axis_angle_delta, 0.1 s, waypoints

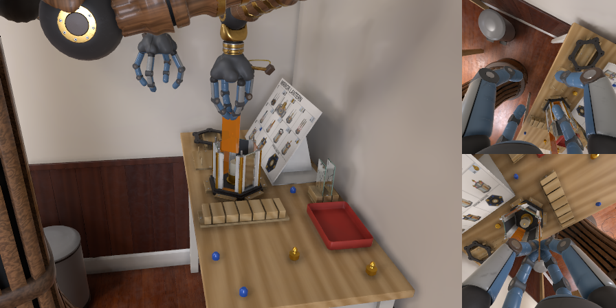R 557 -20 289, 0 0 -100, -98 21 0, 3, tips 0 -11 178, 12 1 178, 1 12 178, -11 0 178. L 511 345 301, 0 0 -100, 76 65 0, 95, tips 0 58 179, 58 1 178, 0 -57 178, -57 0 179. Camera -123 -893 694, 55 71 -44, 80 -60 3

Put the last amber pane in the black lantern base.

right position: -0.1 0.0 -0.6; rotation: -0.04 -0.53 0.85 0.8; gripper: 0.0; thumb: 0.0 1.4 -0.8; index: -1.7 -0.3 -1.1; middle: -0.3 -1.8 -1.2; ring: 2.0 0.2 -1.3
left position: 0.0 0.0 0.0; rotation: -0.89 -0.45 0.08 0.5; gripper: 9.5; thumb: 0.0 0.0 0.0; index: 0.0 0.0 0.0; middle: 0.0 0.0 0.0; ring: 0.0 0.0 0.0
